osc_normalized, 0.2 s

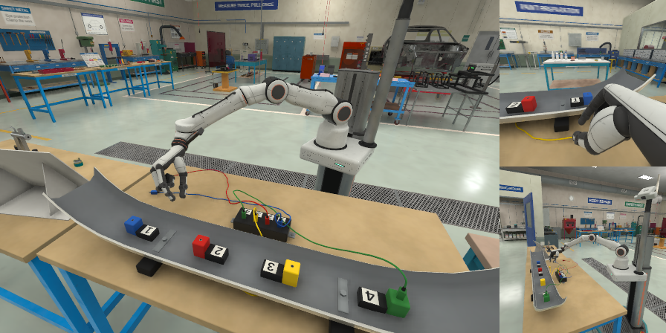R 839 -259 86, 20 58 -79, 98 -9 19, 6, tips 21 47 177, 22 86 178, 9 62 106, -14 57 94, -31 56 84. Base. Camera 1200 372 580, -68 -55 -48, -63 77 2

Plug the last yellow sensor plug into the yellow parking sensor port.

[0.083, -0.050, -0.043, -0.130, 0.034, 0.082, 0.91, 0.000, 0.000, 0.000, 0.000, 0.000, 0.000, 0.000, 0.000, 0.000, 0.000, 0.000, 0.000, 0.000, 0.000, 0.000, 0.000, 0.000, 0.000]
